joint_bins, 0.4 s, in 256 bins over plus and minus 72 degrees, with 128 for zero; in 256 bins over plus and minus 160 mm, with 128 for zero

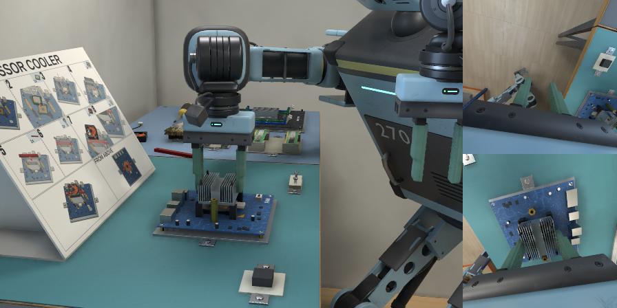R joints 128 6 -84 73 92 -97 14, 562 14 62, 0 1 -100, 81 -59 0, 58. L joints 144 68 -83 123 111 -106 113, 400 314 148, -1 0 -100, 81 -59 0, 34. Torso joints 290. Base. Camera 912 748 348, -43 -86 -28, -89 45 1

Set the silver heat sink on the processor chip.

127 128 128 128 127 129 128 110 128 128 128 128 128 128 128 79 128 128 128 128
